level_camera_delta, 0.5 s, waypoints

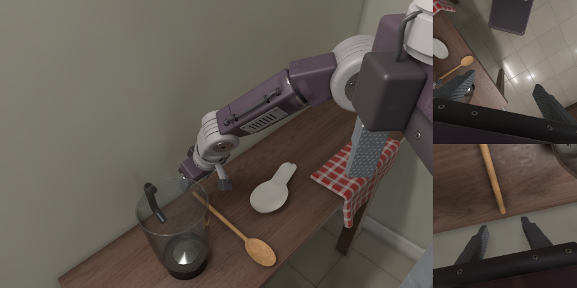R -99 562 527, -31 88 35, -75 0 -66, 62. L 123 206 142, 0 100 0, -6 0 -100, 110. Camera 635, -5 64 77, 100 7 0

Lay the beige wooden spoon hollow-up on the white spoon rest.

R500555501501500500478 L500500500
